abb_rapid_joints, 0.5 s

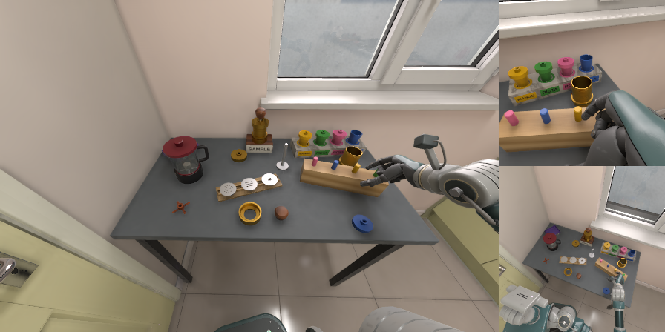R joints 110 122 -102 126 -111 53 -109, 389 -456 141, 45 39 -80, 65 -76 0, 46, tips 15 5 124, 15 88 125, 7 44 74, -10 40 66, -21 39 60. Torso joints 613. Base. Head -13 44. Camera 130 -24 518, 70 -16 -70, -22 -97 0
MoveAbsJ [110.3,121.8,-101.7,126.4,-110.9,53.1,-108.9], vmax, fine, tool0;
g_MoveTo 46.3;
Set_thumb [14.9,4.9,124.2];
Set_index [15.1,88.4,125.4];
Set_middle [6.5,44.0,74.0];
Set_ring [-9.5,39.9,66.0];
Set_little [-21.4,39.3,59.5];
Set_torso [612.5];
Set_base [0.0,0.0,0.0];
Set_head [-12.9,44.0];

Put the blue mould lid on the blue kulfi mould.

MoveAbsJ [107.2,139.6,-107.6,126.5,-93.8,44.7,-143.7], vmax, fine, tool0;
g_MoveTo 45.8;
Set_thumb [14.8,5.0,124.2];
Set_index [15.2,88.6,125.4];
Set_middle [6.5,44.0,74.2];
Set_ring [-9.5,39.9,66.1];
Set_little [-21.3,39.3,59.6];
